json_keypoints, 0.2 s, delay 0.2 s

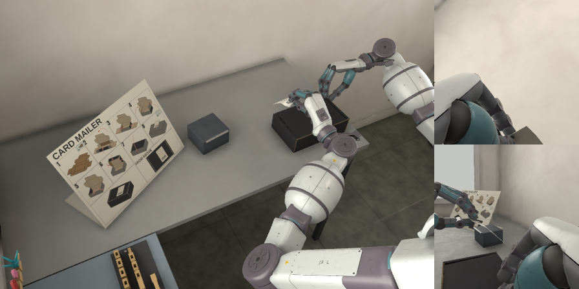R 807 -158 136, -24 58 -78, 62 70 34, 5, tips 21 45 153, 30 70 155, 6 71 154. L 781 23 199, 89 1 -45, -45 -6 -89, 0, tips 22 -51 153, 29 -67 154, 5 -67 154. Base. Camera 41 733 1081, 59 -31 -75, -47 -88 0
{"right": {"points": [835.9, -228.5, 228.6, 799.5, -167.0, 131.4, 814.8, -149.7, 139.7], "thumb": [21.4, 45.4, 153.5], "index": [29.8, 70.4, 154.7], "middle": [5.8, 70.5, 154.1]}, "left": {"points": [674.0, 22.2, 252.3, 776.9, 22.3, 189.6, 785.8, 23.4, 207.5], "thumb": [21.7, -50.7, 152.6], "index": [29.3, -67.2, 154.2], "middle": [5.4, -67.2, 154.5]}, "base": [0.0, 0.0, 0.000]}

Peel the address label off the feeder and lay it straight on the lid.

{"right": {"points": [835.6, -228.7, 228.3, 799.4, -167.0, 131.2, 814.6, -149.9, 139.4], "thumb": [21.4, 45.5, 153.5], "index": [30.0, 70.3, 154.9], "middle": [5.8, 70.0, 154.6]}, "left": {"points": [652.0, -67.5, 234.9, 757.4, -72.0, 176.8, 765.7, -70.9, 195.3], "thumb": [22.4, -56.8, 150.7], "index": [29.1, -61.8, 152.3], "middle": [5.7, -64.4, 153.2]}, "base": [0.0, -0.1, 0.000]}
